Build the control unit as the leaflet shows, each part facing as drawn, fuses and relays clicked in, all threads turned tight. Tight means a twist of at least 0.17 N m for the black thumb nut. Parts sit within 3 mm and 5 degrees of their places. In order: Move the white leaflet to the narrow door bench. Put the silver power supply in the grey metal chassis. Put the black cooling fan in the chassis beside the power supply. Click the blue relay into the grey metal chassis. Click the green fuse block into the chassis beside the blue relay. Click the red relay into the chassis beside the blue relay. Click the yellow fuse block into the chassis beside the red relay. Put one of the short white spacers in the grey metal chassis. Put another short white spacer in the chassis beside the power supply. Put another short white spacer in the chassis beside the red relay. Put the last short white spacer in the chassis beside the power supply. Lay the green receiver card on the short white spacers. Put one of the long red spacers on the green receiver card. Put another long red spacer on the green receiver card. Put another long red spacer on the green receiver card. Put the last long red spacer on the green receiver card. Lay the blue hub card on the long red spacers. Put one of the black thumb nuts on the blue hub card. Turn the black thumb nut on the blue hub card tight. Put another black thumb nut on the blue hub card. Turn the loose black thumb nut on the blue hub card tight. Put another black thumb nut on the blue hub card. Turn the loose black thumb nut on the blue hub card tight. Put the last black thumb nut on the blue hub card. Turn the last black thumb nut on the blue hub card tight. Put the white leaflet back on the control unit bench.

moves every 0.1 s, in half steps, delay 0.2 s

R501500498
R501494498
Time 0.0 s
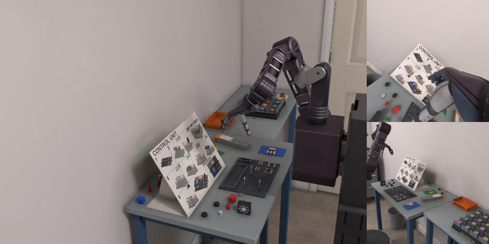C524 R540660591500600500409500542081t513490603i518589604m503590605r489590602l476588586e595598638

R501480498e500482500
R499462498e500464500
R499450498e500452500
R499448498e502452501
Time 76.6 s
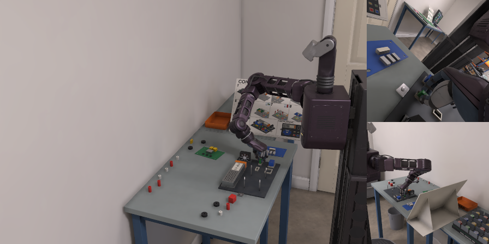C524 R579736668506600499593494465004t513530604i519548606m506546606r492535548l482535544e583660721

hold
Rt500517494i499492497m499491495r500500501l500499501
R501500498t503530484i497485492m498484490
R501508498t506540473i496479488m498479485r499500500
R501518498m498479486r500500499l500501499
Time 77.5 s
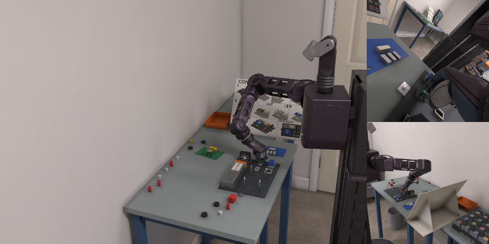C524 R579737668506600499593494465001t513532604i519547605m505545605r492536548l482535544e583661720

R501528498
hold
R500516500
R500504500e500496500
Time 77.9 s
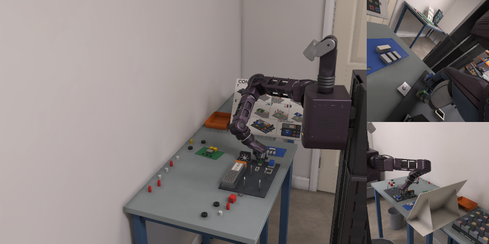C524 R579738668506600499593494465001t513531603i519546604m505545604r492536547l481535543e583661720

R501496498
R501490498
R501490498
hold
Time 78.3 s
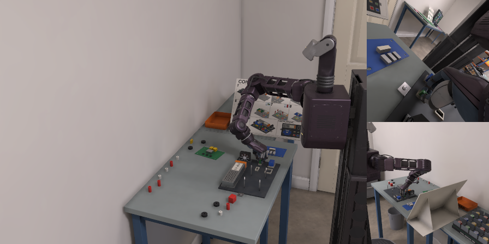C524 R579737668506600499593494465001t513532603i519547605m505545605r492536547l481535543e583660720

hold
hold
hold
R502498499
hold
hold
R501498498
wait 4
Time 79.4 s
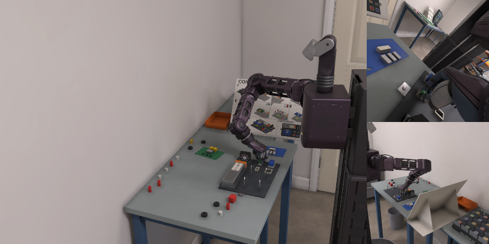C524 R579737668506600499593494465001t513532603i519547605m505545605r492536547l481535543e583660720

R501500498
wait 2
Rt506538474m498479485l500500499
R501498498t505533481i497483492m499482489
R501496498t501514495i499493497m499493496l501500500
R501492498t500499500i499501500m500501500l500500501
Rt500498500i499503500m500503500
R501492498t500496500i500505500m500505500
Rt500485500i501516500m500517499r500500502l500500501
Ri500514500m500516500r500498505l501498503
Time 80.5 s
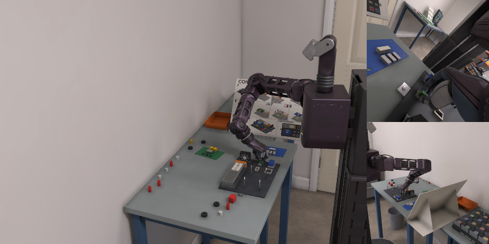C524 R579736668506600499593494465006t513529604i519549605m505548605r492536547l481535543e583660720

Rm501511500r500499503l501499503
Rt500496500r500498505l501499504
Rr500499504l500499503
Rr500499503
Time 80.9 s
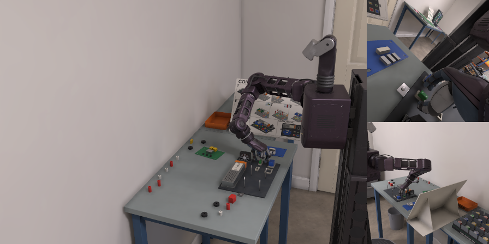C524 R579736668506600499593494465035t513516604i520563605m505563605r492535551l482534546e583660720

Rr500500502l500500501
Rl501500501
hold
R501498498l500500501
R501486498
R497470495
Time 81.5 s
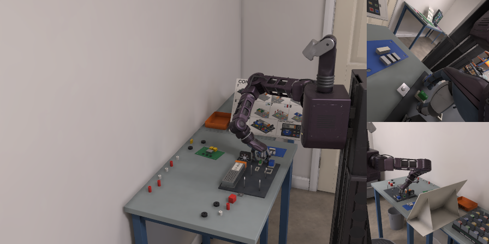C524 R579736668506600499593494465037t513515604i519564605m506564605r492534555l482533550e583660720

R476454475500504500500e481466486
R448446448500508500500e454456463
R423454425501510502500e434466436
R408468413501512502500e433486428
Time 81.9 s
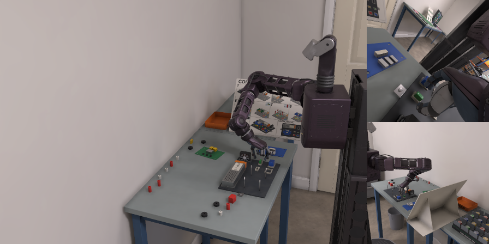C524 R577731666506600498593494464037t513515604i519564605m506564605r492534556l482533550e583657720

R408482404501514502500e435500420
R413486402501514504500e438508415
R423490394501514504500e446508410
R430490385501514504500e450508403
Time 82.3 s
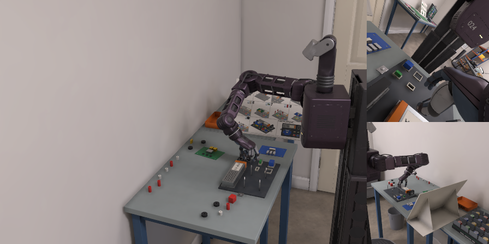C524 R560724650505600499590495457037t513515604i519564605m506564605r492534556l482533550e570652706

R442490378501516504500e455506399
R453490375501514504500
R462494373501514504500
R470498376499512504500
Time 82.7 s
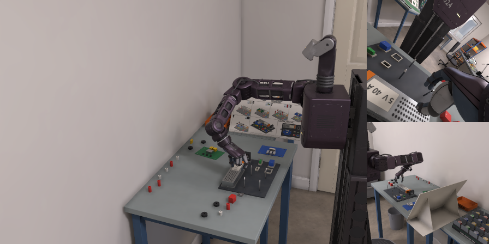C524 R546722629503600500586498448037t513515604i519564605m506564605r492534556l482533550e559654687

R476508392499510504500e489538410
R482520414499508502500e498548425
R488530447501506502500e504550449
R493532471e506542471
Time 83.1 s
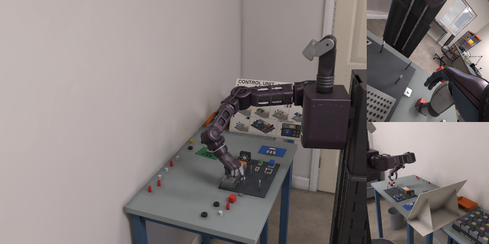C524 R539721605501600500581499442037t513515604i519564605m506564605r492534556l482533550e555658667

R498522491499502502500e503526490
Re502514501
hold
hold
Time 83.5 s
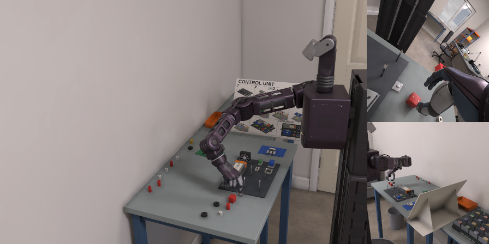C524 R537727597500600500580500439037t513515604i519564605m506564605r492534556l482533550e556666659

hold
hold
hold
R502500501
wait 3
R502510501
R502522501
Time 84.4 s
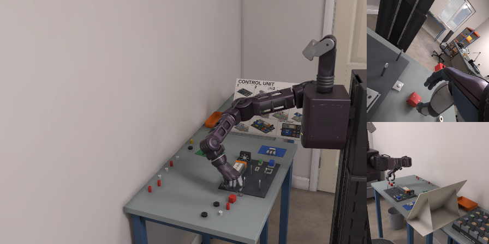C524 R537727598500600500579500439037t513515604i519564605m506564605r492534556l482533550e556667660

R502538501
R500546500
R500542500
R500530500
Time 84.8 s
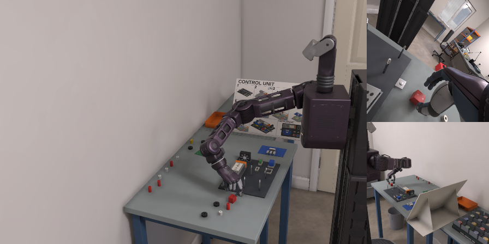C524 R537732598500600500579500439037t513515604i519564605m506564605r492534556l482533550e557670659

R502516501
hold
hold
hold
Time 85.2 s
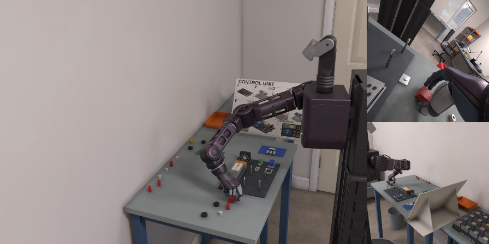C524 R537738598500600500579500439037t513515604i519564605m506564605r492534556l482533550e558674657

Rt500504500i500496500m500495500
hold
Rt500504500i500496500m500495500
Rt500503500i500496500m500495500
Rt500503500i500496500m500495500
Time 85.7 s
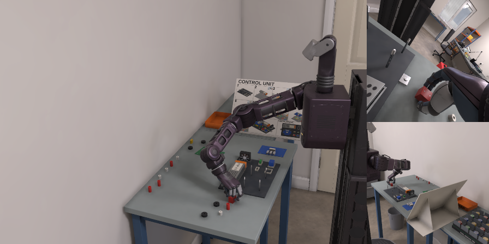C524 R537738598500600500579500439030t513518604i519561605m506560605r492534556l482533550e558674657

Rt499503500i500496500m500495500
Rt499503500i500496500m500495500
Rt500503500i500496500m500495500
Rt500499500i500496500m499500500
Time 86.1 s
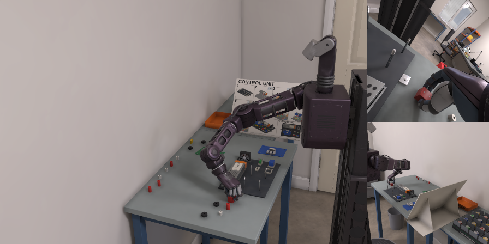C524 R537738598500600500579500439022t513521604i519556605m506554605r492534556l482533550e558674657

Ri500496500
Rt500504500i500499500m500497499
Rt501510498i500499499m500494498r500500498l500500498
Rt501511498i500498499m500494498l501500498
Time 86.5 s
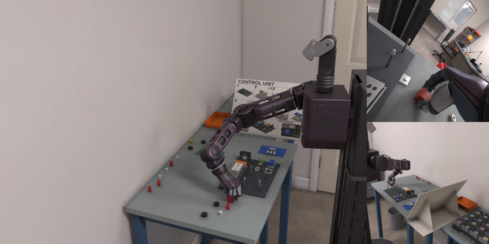C524 R537738598500600500579500439021t512519604i520552606m505553605r492534556l482533550e558674657

Rt501511498i500496499m500494498r500500497
R502490499l501501498
R502472499t500509498r500500498
R509446506500498500500r500500498l500500498
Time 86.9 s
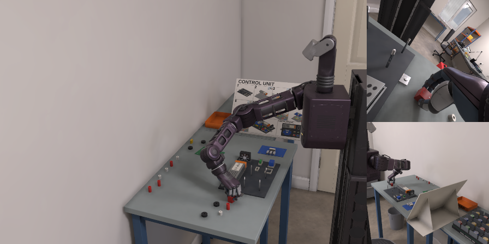C524 R537738598500600500579500439018t513522604i520553605m505552605r492534553l483533548e558674657

R521420520500496500500
R540414542500494500500i499496499r500500498l500500498e492436575
R563430565500492500500e501432596
R581456584500490500500t501510498r500500498l500500498e512444607
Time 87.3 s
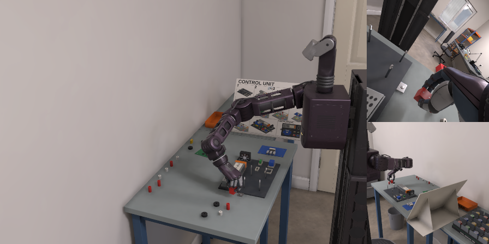C524 R540726601500600500580500441018t513522605i520553605m506552606r492534551l482533546e556669663

R589478593501488498500e525466613
R592492596501488498500e533480607
R593498594501488498500r500501499l500501499e542488605
R593500594501490498500e548488598
